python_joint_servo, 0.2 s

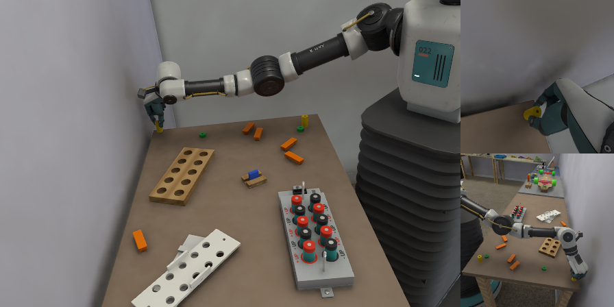R joints 56 45 34 -2 -69 52, 465 -756 51, 0 0 -100, 11 -99 0, 6, tips 15 31 124, 16 61 126, 6 44 65, -10 41 57, -22 41 52. Torso joints 271. Base. Camera 1006 341 667, -51 -66 -55, -74 66 -10
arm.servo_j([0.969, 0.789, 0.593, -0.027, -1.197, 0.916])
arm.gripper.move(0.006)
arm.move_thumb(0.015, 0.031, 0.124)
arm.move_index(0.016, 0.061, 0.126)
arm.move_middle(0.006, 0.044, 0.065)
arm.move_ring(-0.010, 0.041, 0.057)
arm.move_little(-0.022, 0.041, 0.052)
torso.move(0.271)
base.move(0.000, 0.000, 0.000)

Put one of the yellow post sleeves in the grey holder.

arm.servo_j([1.003, 0.816, 0.688, -0.016, -1.315, 0.875])
arm.gripper.move(0.000)
arm.move_thumb(0.016, 0.046, 0.120)
arm.move_index(0.018, 0.047, 0.121)
arm.move_middle(0.006, 0.044, 0.063)
arm.move_little(-0.022, 0.041, 0.051)
